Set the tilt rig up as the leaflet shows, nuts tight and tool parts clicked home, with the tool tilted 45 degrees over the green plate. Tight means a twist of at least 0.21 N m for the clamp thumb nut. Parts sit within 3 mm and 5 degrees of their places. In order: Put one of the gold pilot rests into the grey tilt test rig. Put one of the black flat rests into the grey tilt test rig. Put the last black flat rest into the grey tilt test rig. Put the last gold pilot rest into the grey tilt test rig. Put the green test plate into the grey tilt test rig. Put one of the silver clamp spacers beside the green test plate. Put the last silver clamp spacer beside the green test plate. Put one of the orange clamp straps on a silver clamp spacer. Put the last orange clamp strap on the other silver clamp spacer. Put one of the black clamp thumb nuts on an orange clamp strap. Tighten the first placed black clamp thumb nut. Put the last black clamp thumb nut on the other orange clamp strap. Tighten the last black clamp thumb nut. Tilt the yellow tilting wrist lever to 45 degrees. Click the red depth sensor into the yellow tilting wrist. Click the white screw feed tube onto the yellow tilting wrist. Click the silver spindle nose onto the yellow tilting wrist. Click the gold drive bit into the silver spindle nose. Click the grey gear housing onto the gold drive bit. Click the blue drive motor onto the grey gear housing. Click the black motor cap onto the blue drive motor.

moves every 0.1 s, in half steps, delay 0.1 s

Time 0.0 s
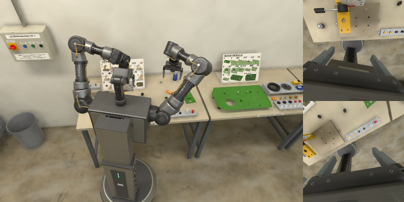C545 R539726536500600500599500484110e572661482 L454734525500600500599500485110e388655524

hold
R500496500 L500496500
R500488500e500488500 L500488500e500488500
R500478500e501478502 L500478500e500476500
R499468498e503466500 L499466498e501466502
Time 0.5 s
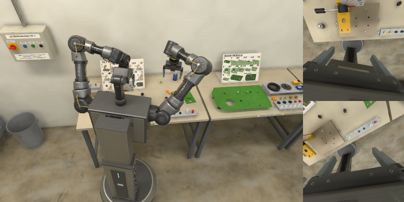C545 R539723536500600500599500484110e572659482 L454732525500600500599500485110e388653524

R499458498e499458498 L499458498e500460500
R500446500e495452497 L500448500e499454496
R500448500e496454498 L500448500e499454496
R500450500e496454498 L500450500e499454496
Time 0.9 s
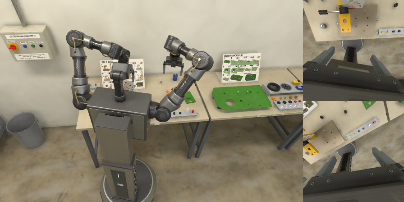C545 R539713536500600500599500484110e571649481 L454722525500600500599500484110e388644523

R500456500e499456498 L500456500e499456498
R500460500e501458502 L500462500e501458502
R500460500e503458500 L500460500e500458503
R500456500e500456500 L500456500e500458500
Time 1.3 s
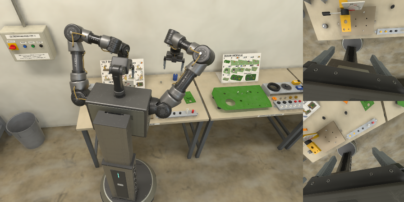C545 R539705536500600500599500484110e571642481 L454714525500600500599500484110e388637523

R500458500e500458500 L500458500e500458500
R499456498e500456500 L499456498e500456500
R499456498e500456500 L499458498e500456500
R500456500e500458500 L500456500e500458500
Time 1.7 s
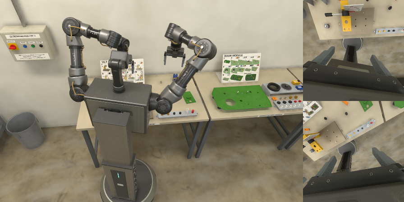C545 R539695536500600500599500484110e571631481 L454704525500600500599500484110e388626523

R500456500e500458500 L500456500e500458500
R500458500e500458500 L500458500e500458500
R500458500e500458500 L500458500e500458500
R500460500e500458500 L500458500e500458500
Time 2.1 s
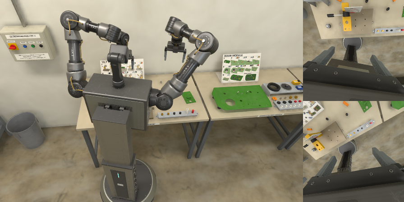C545 R540686536500600500599500484110e571622481 L454695525500600500599500484110e388617523

R500458500e500458500 L500458500e500458500
R499460498e501460502 L500462500e501460502
R500462500e504462502 L500464500e500460503
R500470500e508464504 L500470500e501462507
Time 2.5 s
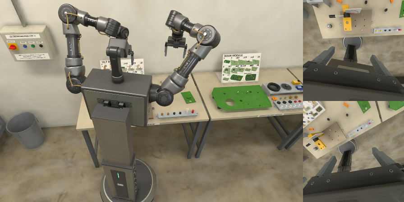C545 R539677536500600500599500484110e571614481 L454686525500600500599500484110e388608523

R500482500e505476503 L500480500e501474507
L500492500
hold
hold
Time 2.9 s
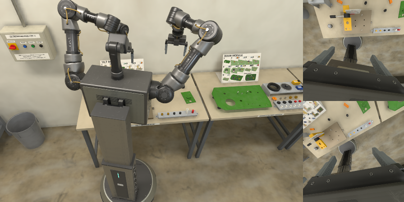C545 R540675536500600500599500484110e572611482 L454684525500600500599500484110e388605524

hold
hold
B500500498
B499500493
B497500485
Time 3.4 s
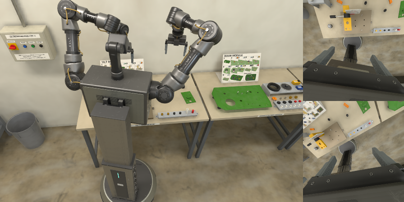C545 R540675535500600500599500484110e572611481 L455684525500600500599500484110e389605524

B496500477
B495500470
R502498496 B493500462
B492500456
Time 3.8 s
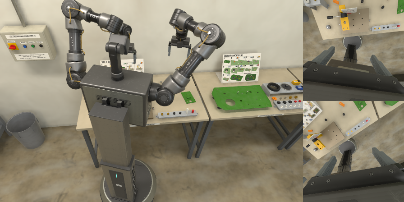C545 R546675527500600500597500477110e574611473 L460684523500600500597500477110e393605526

B491500450
R500500497 B490501444
B489501437
B489501432
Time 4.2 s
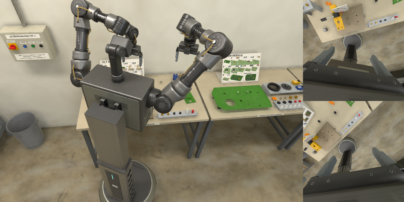C545 R558675505500600500592500460110e575611444 L472684516500600500592500460110e408605532

L502498496 B488501428
R500498497 B487501425
B486501421
B486501419
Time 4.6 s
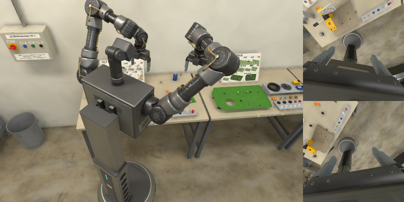C545 R566675479500600500582500443110e573611421 L485684507500600500582500443110e422605534

L497500500 B485501416
B485501416
R499500498 B485501414
B485501413
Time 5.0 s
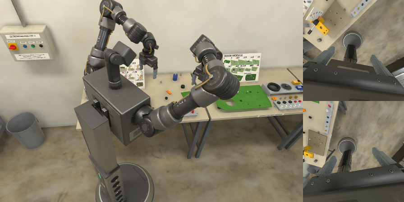C545 R569675440500600500563500423110e557611378 L498684489500600500563500423110e448605532

B485501415
B485501416
B485501418
B486501419
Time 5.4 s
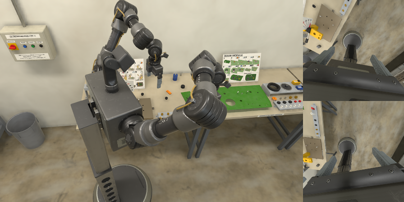C545 R562675405500600500542500409110e535611348 L506684470500600500542500409110e468605524

R498498501 B487501424
B487501427
B488501432
B489501437
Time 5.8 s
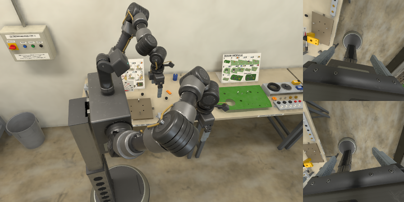C545 R549675377500600500521500402110e510611327 L508684453500600500522500402110e483605514

B490501442
B491501448
R501500504 B492501454
B493501461
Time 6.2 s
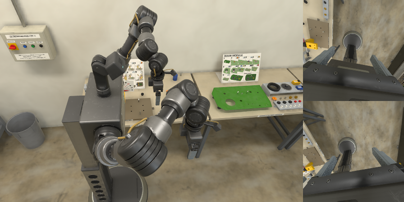C545 R536675359500600500506500400110e490611316 L507684440500600500506500400110e492605505

B494501468
B496501475
L501500504 B497501483
R503500503 L501500504 B498500490
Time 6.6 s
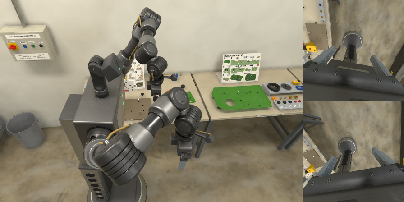C545 R528675351500600500498500400110e479611312 L506684434500600500498500400110e496605499

B501500497
B507500503
B516501509
B525501514
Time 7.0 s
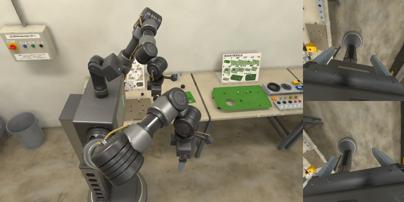C545 R530675351500600500498500400110e480611312 L507684434500600500498500400110e497605499

B535501517
B543501519
R510502502 B550501525
B557502530
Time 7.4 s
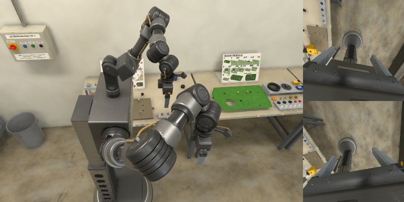C545 R554675359500600500505500400110e508611317 L525684440500600500506500400110e511605505

L503500503 B562502534
B566502536
B570502538
B570503539
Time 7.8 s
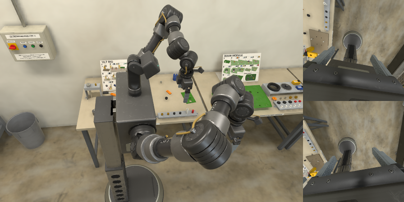C545 R583675372500600500515500401110e537611324 L547684450500600500515500401110e525605512

B571503540
R500500503 B569503539
B567502536
B564502535
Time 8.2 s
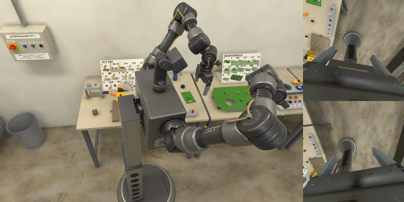C545 R623675394500600500528500404110e587611342 L577684467500600500528500404110e548605526

B557502532
B553502530
B545501524
B537501519
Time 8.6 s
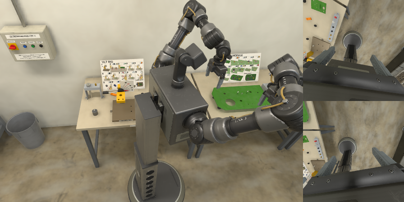C545 R646675411500600500535500406110e611611354 L594684479500600500535500406110e558605535

B528501515
R492496494 B518501510
B509501504
hold
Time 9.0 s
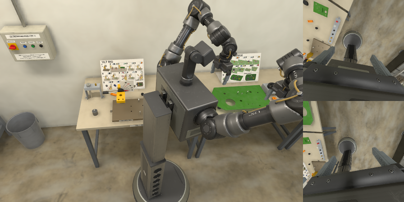C545 R657675420500600500539500408110e627611363 L603684486500600500539500408110e566605541

hold
hold
hold
R504502505
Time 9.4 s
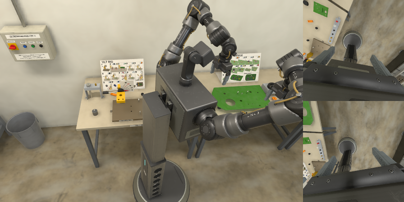C545 R656675418500600500539500408110e627611363 L601684485500600500539500408110e566605541

hold
hold
hold
L508500504501492502460 B500500500
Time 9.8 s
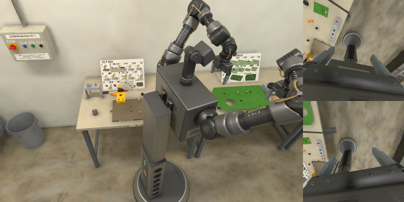C545 R656675419500600500539500408110e627611363 L602684486500600500539500408110e566605541

L519506513500484503460
L516530526502472506460
L502558537502460509460
L486576543503450510460
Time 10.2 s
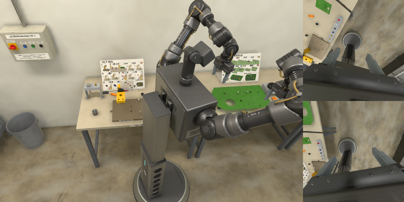C545 R656675419500600500539500408110e627611363 L604690490496600501556503417066e570609544

L473580540506442511470
L465580536509438511500
L463576533509436511500e530540530
L464570529509436511500e526536528
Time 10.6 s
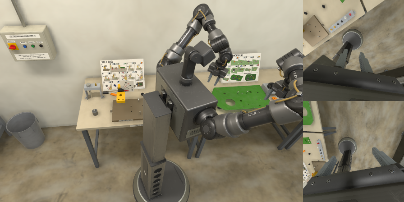C545 R656675419500600500539500408110e627611363 L599705498488599502582511444036e577616550

L466568528512438511500e529538523
L466568528513438510500e529542520
L468566527513438510500e528542518
L466562525516438510500
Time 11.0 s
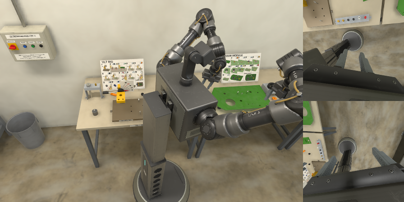C545 R656675419500600500539500408110e627611363 L592719503480598503597521487036e583624555

L465562526517438512500
L463564525519438510500
L463564525520438509500
L462564526523440509500e529546507
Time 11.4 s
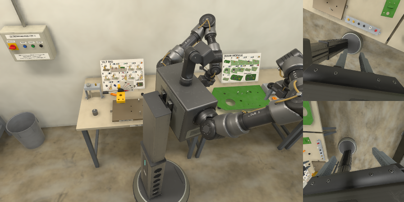C545 R656675419500600500539500408110e627611363 L583735509469595504588527539036e591636559

L462564526523440509500e528550508
L461566525525442508500e529556510
L459568526525442508500e527564511
L458572527528442508500e529570510
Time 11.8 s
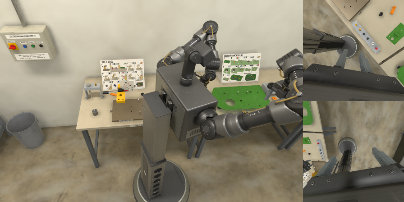C545 R656675419500600500539500408110e627611363 L575749515461592506562522576036e597648561

L454576530528442508500e524576511
L452580529529446507500e523586515
L447584530529448507500e517598517
L446588532522462505500e505612532
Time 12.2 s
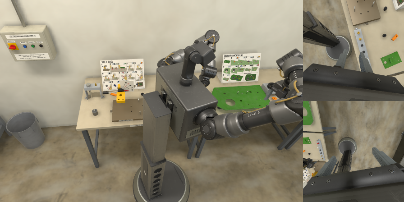C545 R656675419500600500539500408110e627611363 L565765521452588507525506597036e601666565

L443592531514476501500e490628542
L443590531506488501500e468638549
L442590530e459624544
L439590529e457608533
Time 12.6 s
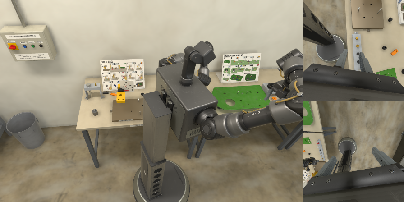C545 R656675419500600500539500408110e627611363 L555782526450586506513501599036e598687572

L440588528
L438588525e440600528
L437586524e428600526
L437578521e430584521
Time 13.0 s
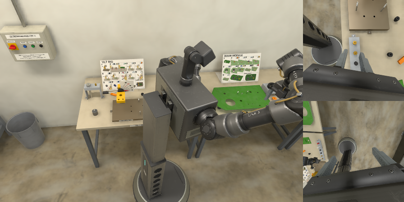C545 R656675419500600500539500408110e627611363 L540803533450586507514501599036e584714580

L437572518e427574518
L446556510e433562513
L457544504e445550506
L479530499e470530501
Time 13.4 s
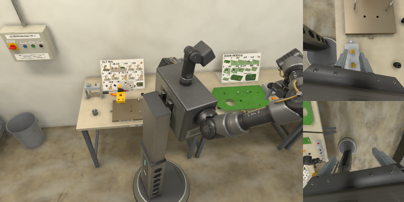C545 R656675419500600500539500408110e627611363 L529816535450586507514500599036e570727583

L493520498
L502510499
L500506500
L500502500
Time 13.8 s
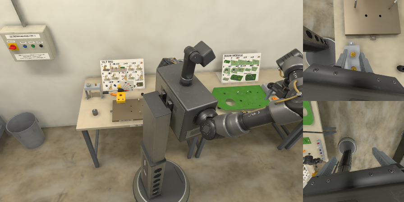C545 R656675419500600500539500408110e627611363 L528819535450586507514500599036e569729583

hold
hold
hold
hold
L500508500
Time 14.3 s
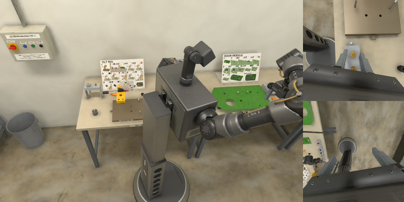C545 R656675419500600500539500408110e627611363 L528819535450587507514501599036e569729583

L500516500
L501530502502500499500e485522494
L501538502e475530495
L500534500e478526495
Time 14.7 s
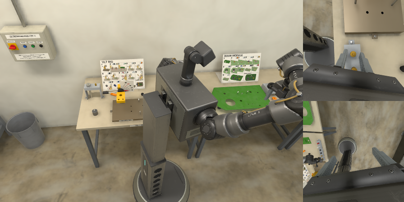C545 R656675419500600500539500408110e627611363 L528825535451587507514500599036e566733582

L500522500e488516495
L501512502
L501506502500500500500
L500502500
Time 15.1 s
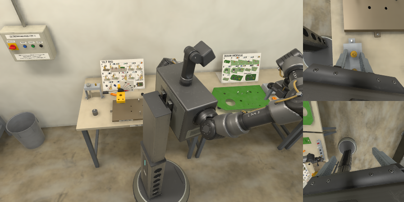C545 R656675419500600500539500408110e627611363 L528828536451587507514500599036e564735582

hold
L500500500500500500474
L500500500
hold
hold
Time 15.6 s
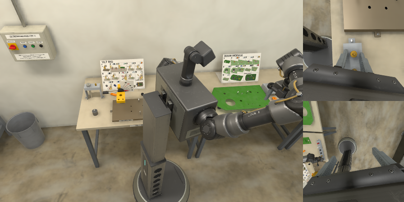C545 R656675419500600500539500408110e627611363 L528828535450587507514500599028e564735582

hold
hold
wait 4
L500484500
L498466501
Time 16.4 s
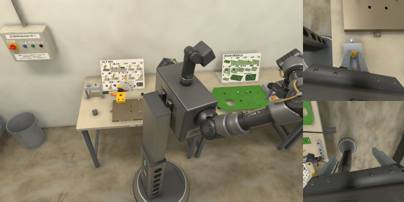C545 R656675419500600500539500408110e627611363 L528828535450587507514500599018e564735582

L484452506
L462448513
L434456523
L409468531
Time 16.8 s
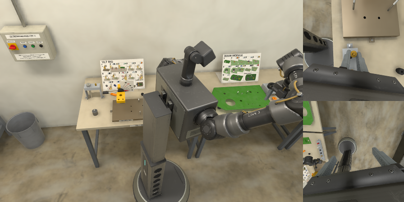C545 R656675419500600500539500408110e627611363 L523818537451587507514500599018e563731585

L394480535
L394486535
L394490535e363478538
L396494534e338470532
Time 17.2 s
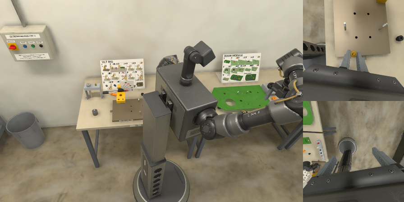C545 R656675419500600500539500408110e627611363 L499814545450587507514500599018e537727596

L394496535e327454523
L397500535
L397502535
L398506537
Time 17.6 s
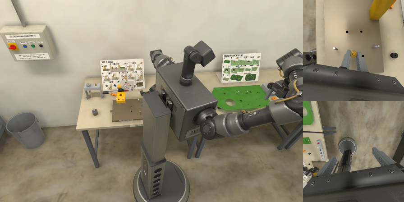C545 R656675419500600500539500408110e627611363 L477814553450586507514500599018e506716599

L405512536
L414518531
L438526522
L460532515
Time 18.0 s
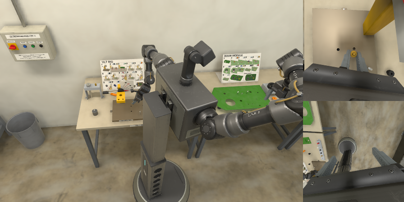C545 R656675419500600500539500408110e627611363 L460817559450586508514499599018e495708599

L484530506
L496520501
L502510499e497510497
hold
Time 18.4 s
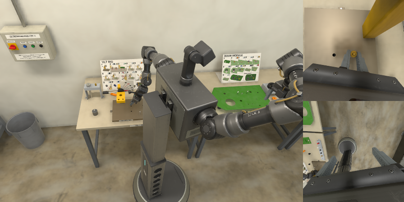C545 R656675419500600500539500408110e627611363 L457823560450587507514500599018e495711597

L499500498
hold
hold
hold
L500500500
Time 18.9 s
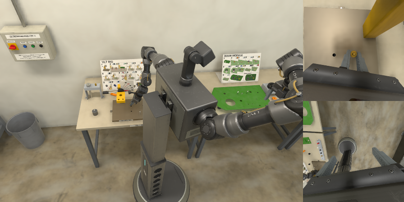C545 R656675419500600500539500408110e627611363 L457823560450587507514500599018e494711597

L498504501
L497508500
L497510500
L500510500
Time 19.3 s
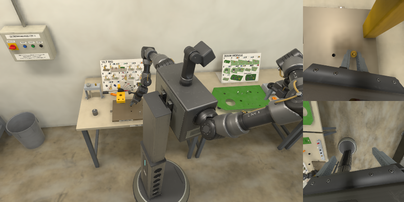C545 R656675419500600500539500408110e627611363 L457824560450587507514500599018e495713597

L500510500
L500510500
L500510500
L500510500
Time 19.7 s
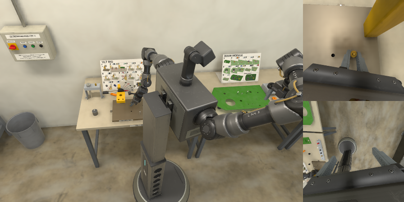C545 R656675419500600500539500408110e627611363 L457826560451587507514500599018e495715597

L499510498
L499510498
hold
hold
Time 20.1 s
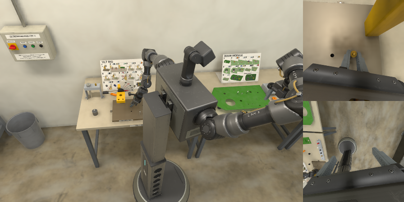C545 R656675419500600500539500408110e627611363 L457828560450587507514500599018e496716596

hold
L500500500
hold
hold
